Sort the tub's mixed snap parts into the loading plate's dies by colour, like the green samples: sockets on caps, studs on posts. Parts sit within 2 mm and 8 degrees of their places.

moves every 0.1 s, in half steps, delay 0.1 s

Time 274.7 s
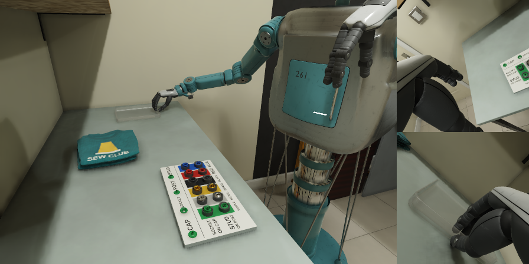C524 R447603556453587484418450473007t515537623i521558625m505560625e556555558 L568520359500600500583500556096t515512623i521394624m504394625e634507327

R502470503502500499500t500483501i500515500m500514500
R508442517504500492500i500511500
R515420534506500482500
R523418551509500473500e498372568
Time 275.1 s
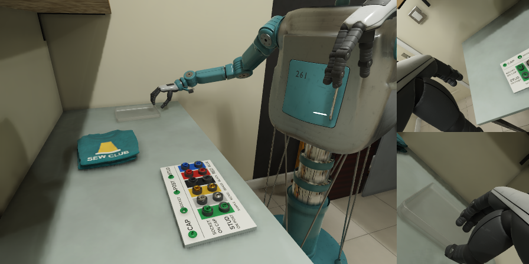C524 R449592560458590486415456472037t515521624i521573625m505573625e558543566 L568520359500600500583500556096t515512623i521394624m504394625e634507327

R529430562511500466500e492390547
R528446557511500463500e486426524
R522460549511502463500e479454509
R513472536511502463500m499500500e466472499
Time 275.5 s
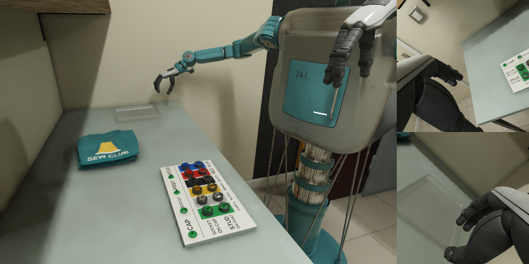C524 R455580571482598494407481470038t515520624i521573625m505573625e555526573 L568520359500600500583500556096t515512623i521394624m504394625e634507327

R507482522511502468500e463478496
R503492510506502482500e479488496
Re492496499
hold
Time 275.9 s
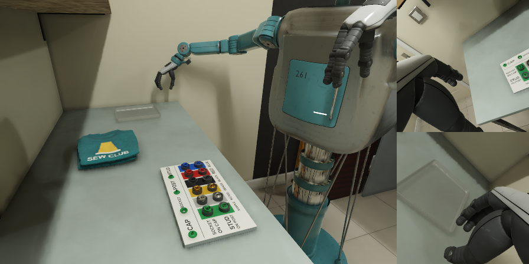C524 R457578574496600499404496471038t515520624i521573625m504573625e550523572 L568520359500600500583500556096t515512623i521394624m504394625e634506327

hold
hold
hold
hold
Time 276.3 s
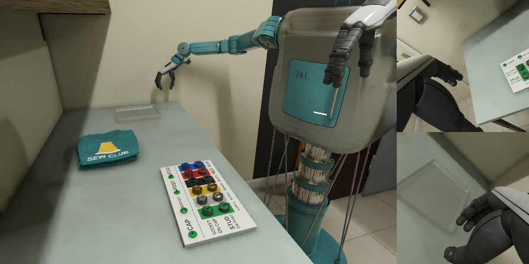C524 R457578574496600499404496471038t515520624i521573625m504573625e550523572 L568520359500600500583500556096t515512623i521394624m504394625e634506327

hold
hold
hold
hold
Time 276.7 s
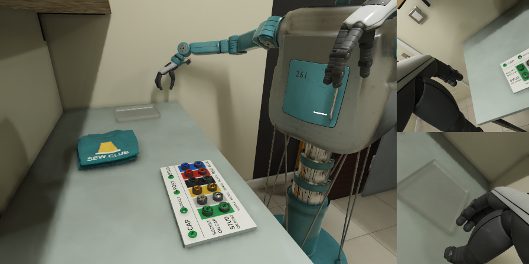C524 R457578574496600499404496471038t515520624i521573625m504573625e550523572 L568520359500600500583500556096t515512623i521394624m504394625e634506327

done
